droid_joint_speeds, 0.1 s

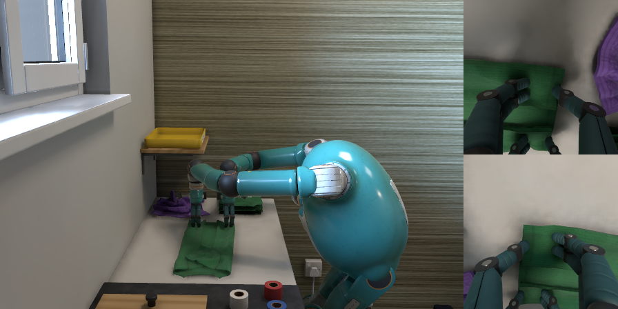R joints 91 45 -61 109 -102 97 152, 452 -63 20, 1 0 -100, -32 95 0, 34, tips 0 -26 145, 12 25 146, -12 25 146. L joints 107 21 -70 57 -98 89 -23, 581 -46 20, 0 -1 -100, 14 -99 1, 34, tips 0 26 146, 12 -25 146, -12 -25 146. Torso joints 398. Base. Camera 187 1725 702, 14 -97 -21, -99 -14 1

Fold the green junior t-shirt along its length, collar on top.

[0.00, -0.02, -0.01, 0.00, -0.01, 0.00, 0.02, 0.85, 0.000, 0.052, -0.016, 0.000, -0.037, -0.006, 0.000, -0.037, -0.006, 0.00, 0.04, 0.00, 0.04, 0.00, 0.01, 0.01, 0.84, 0.000, -0.042, -0.016, 0.000, 0.036, -0.010, 0.000, 0.032, -0.010, 0.000, 0.000, 0.000, 0.00]
